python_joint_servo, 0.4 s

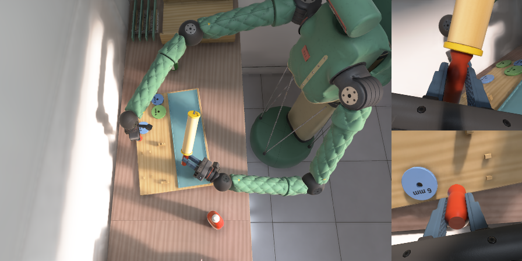R joints 90 13 -106 50 -80 74 -132, 1046 -68 99, 3 2 -100, 21 98 3, 27. L joints 21 28 -17 103 -69 33 -105, 854 167 199, 57 -80 21, -56 -56 -61, 27. Torso joints 924. Base. Camera 874 544 1607, -8 -33 -94, -93 37 -5
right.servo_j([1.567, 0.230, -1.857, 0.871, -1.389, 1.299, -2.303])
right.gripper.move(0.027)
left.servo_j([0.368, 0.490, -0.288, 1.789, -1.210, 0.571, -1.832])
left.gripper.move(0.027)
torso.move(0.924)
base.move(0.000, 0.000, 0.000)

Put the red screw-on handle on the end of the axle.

right.servo_j([1.653, 0.412, -1.802, 1.191, -1.417, 1.244, -2.439])
right.gripper.move(0.000)
left.servo_j([0.368, 0.489, -0.286, 1.787, -1.206, 0.572, -1.832])
left.gripper.move(0.000)
